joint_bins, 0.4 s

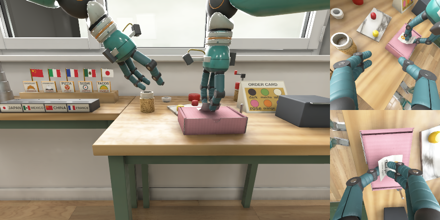R joints 110 40 -68 74 84 -91 47, 606 -57 70, 5 2 -100, 98 19 6, 9, tips 0 -14 145, 12 13 147, -12 11 146. L joints 118 75 -92 104 -77 35 -80, 608 111 128, 37 -55 -75, -68 -71 18, 60, tips 0 39 145, 12 -38 147, -12 -38 146. Torso joints 366. Base. Head 8 16. Camera 185 13 174, 95 13 -28, 14 -99 0

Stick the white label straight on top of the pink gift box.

129 124 128 118 132 124 123 31 128 127 128 128 128 128 128 128 128 128 128 128 128 128 128 128 120 128 128 128 128 128 128 128 128 128 128 128 128 128 128 128
